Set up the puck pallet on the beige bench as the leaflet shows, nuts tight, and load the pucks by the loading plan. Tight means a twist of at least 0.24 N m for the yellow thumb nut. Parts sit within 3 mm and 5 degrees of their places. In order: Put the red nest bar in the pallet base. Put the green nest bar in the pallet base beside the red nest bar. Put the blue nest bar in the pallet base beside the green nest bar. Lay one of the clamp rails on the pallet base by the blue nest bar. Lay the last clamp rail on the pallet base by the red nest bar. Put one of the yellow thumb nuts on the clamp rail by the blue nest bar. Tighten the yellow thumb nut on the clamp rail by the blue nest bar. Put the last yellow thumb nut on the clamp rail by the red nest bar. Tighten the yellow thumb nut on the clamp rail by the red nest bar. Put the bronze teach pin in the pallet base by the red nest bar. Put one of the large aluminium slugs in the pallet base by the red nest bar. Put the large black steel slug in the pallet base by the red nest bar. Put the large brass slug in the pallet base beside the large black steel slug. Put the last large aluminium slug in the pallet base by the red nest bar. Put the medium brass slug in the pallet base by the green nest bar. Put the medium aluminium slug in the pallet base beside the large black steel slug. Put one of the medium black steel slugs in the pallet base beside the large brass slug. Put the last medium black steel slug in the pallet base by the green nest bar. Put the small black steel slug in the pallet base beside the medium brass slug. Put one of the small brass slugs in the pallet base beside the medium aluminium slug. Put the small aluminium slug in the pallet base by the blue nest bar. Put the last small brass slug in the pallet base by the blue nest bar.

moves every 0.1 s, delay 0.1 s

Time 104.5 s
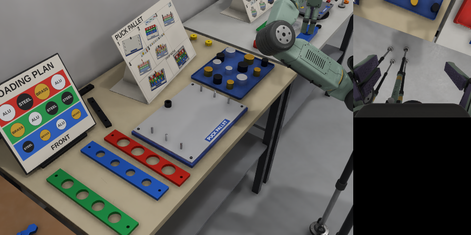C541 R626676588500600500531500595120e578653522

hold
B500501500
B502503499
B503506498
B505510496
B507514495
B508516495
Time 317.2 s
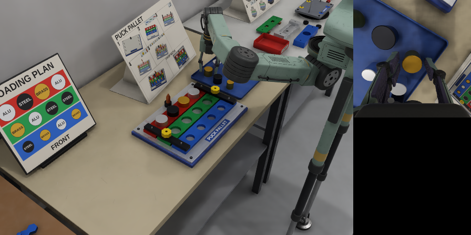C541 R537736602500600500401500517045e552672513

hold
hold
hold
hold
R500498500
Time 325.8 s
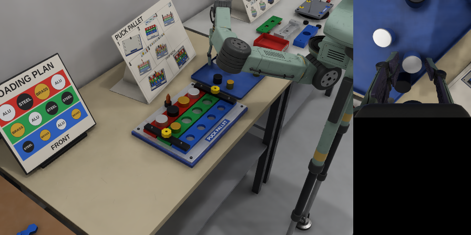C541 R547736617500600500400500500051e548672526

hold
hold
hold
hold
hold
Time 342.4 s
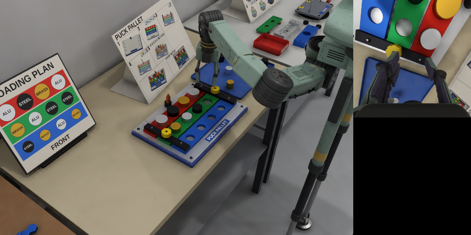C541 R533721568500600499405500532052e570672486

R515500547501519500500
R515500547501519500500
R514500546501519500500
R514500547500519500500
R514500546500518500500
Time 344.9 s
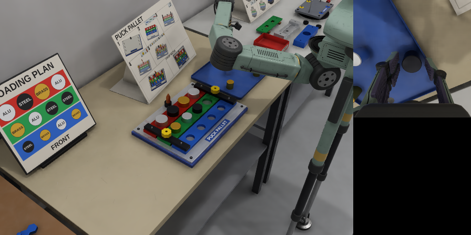C541 R552736631500600500465500594052e544679541

hold
R500499500500500500475
hold
hold
hold
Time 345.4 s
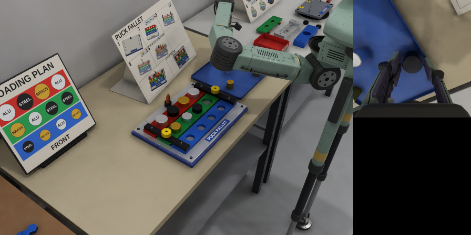C541 R552736631500600500465500594039e544679541

hold
hold
hold
hold
R500499500
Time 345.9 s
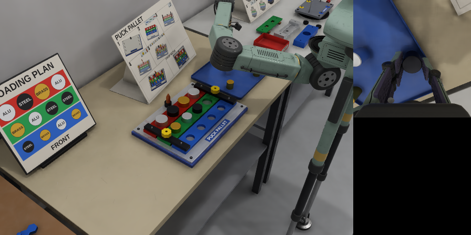C541 R552736631500600500465500594037e544679541

R500491500
R500480498
R498469491
R495463482
R492466469
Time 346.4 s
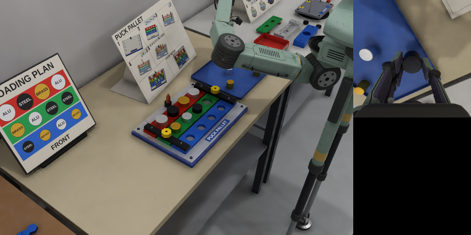C541 R551725627500600500465500594037e546674537

R490472459
R489481452
R488488450
R488493449
R487496449
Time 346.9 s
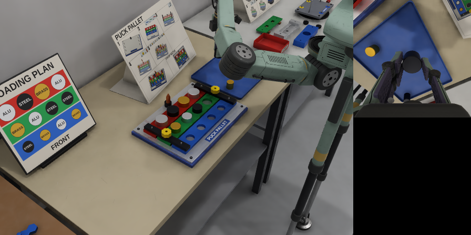C541 R545715602500600501465499594037e552673514

R487499448e523498454
R488500449e529490456
R488499449
R488499449e527505462
R487499449e532496465
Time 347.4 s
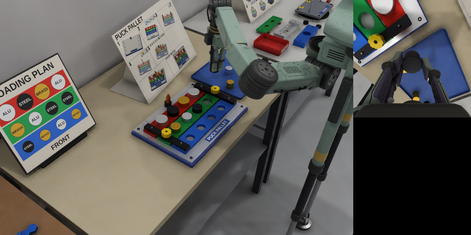C541 R539715574500600501465500594037e566673490

R487499447e534495467
R487499448e530503471
R488502452e526508475
R491513465e523500482
R495523479e517498488
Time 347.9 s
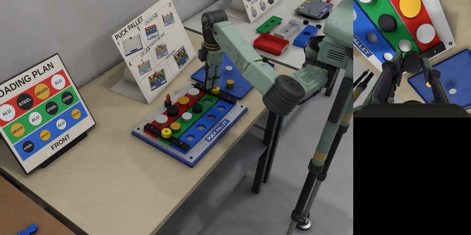C541 R532719548500600500465500594037e582674475

R498525490e508503494
R499519497
R500510500
hold
hold
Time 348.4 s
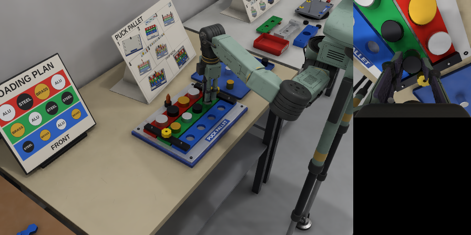C541 R532726546500600500465500594037e584676473

hold
R500505500
R500510500
R500512500
R500510500
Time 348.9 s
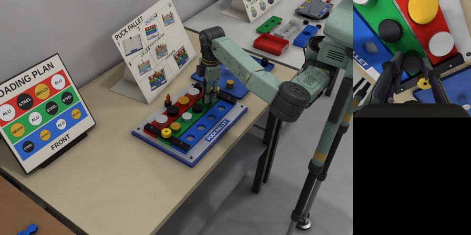C541 R532730546500600500465500594037e584678473

R500506500
hold
R500500500
hold
R500501500500500500511
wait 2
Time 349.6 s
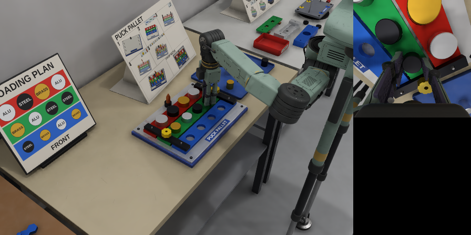C541 R532731546500600500465500594040e584679473

hold
R500498500
R500491500
R501482501500500500496
R505474505
